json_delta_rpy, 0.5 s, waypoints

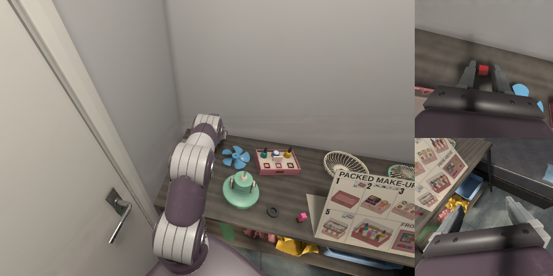R 212 -424 262, 71 -27 -65, -35 -94 0, 94. L 594 493 56, 53 34 -78, 53 -85 -1, 37. Base. Head 42 46. Camera 2 54 809, 52 46 -72, 66 -75 0

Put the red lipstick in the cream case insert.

{"left": {"position": {"x": 0.0, "y": 0.0, "z": 0.2}, "grip": 0.00}, "base": {"forward": -0.2, "left": 0.3, "turn_left": 0.0}}
